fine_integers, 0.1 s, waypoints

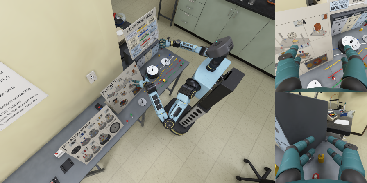R 693 -245 919, 83 53 -18, 53 -85 0, 33, tips 19 -25 131, 19 24 131, -19 24 131, -19 -25 131. L 444 336 1066, 73 -29 -62, -37 -93 0, 112, tips 19 66 131, 19 -66 131, -19 -66 131, -19 66 131. Base. Camera 26 796 2067, 32 -32 -89, -72 -69 -1
69257,-24500,91922,-20826,-6010,-17440,3268,1856,-2466,13107,1857,2422,13110,-1857,2450,13096,-1857,-2471,13092,44374,33631,106554,26344,-5088,12863,11170,1857,6611,13104,1857,-6606,13105,-1857,-6607,13105,-1857,6615,13101,0,0,0

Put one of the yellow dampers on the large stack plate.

69217,-24499,89234,-20838,-6000,-17445,3212,1856,-2470,13104,1857,2429,13105,-1857,2414,13088,-1857,-2449,13090,44364,33723,106519,26292,-5243,12786,11170,1857,6612,13103,1857,-6616,13100,-1857,-6616,13100,-1857,6616,13100,-5,-59,-3
